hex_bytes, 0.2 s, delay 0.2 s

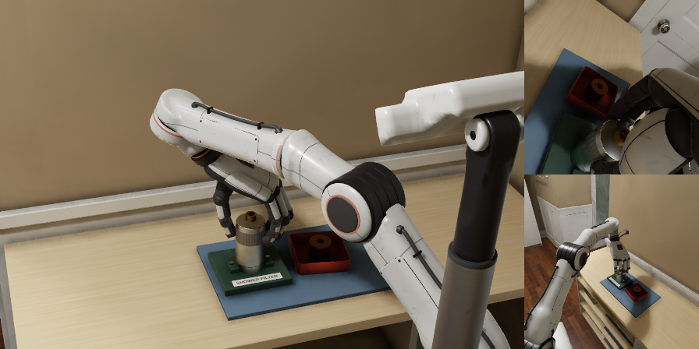R 4 975 1411, 1 100 -1, 100 -1 9, 52, tips 21 30 177, 30 103 178, 6 103 179, -18 97 172, -40 100 156. Base. Camera 1095, 1 52 86, 100 -3 0

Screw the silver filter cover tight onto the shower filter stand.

8038087FE7FE80B5028F28037CB800800825800800830800800845800800844800800800800
